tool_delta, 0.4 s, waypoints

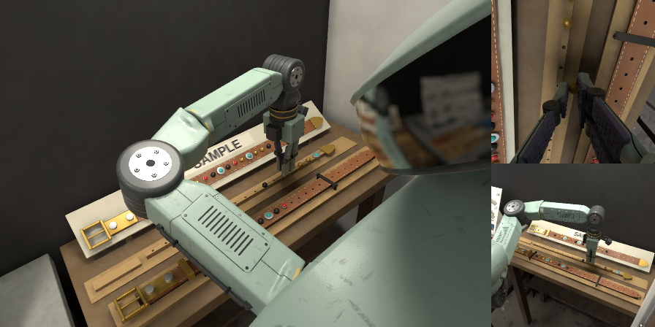R 55 518 667, 0 100 1, 73 0 -68, 11. Base. Camera 576, -5 60 80, 100 8 0

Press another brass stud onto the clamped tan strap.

R449557502499500500489
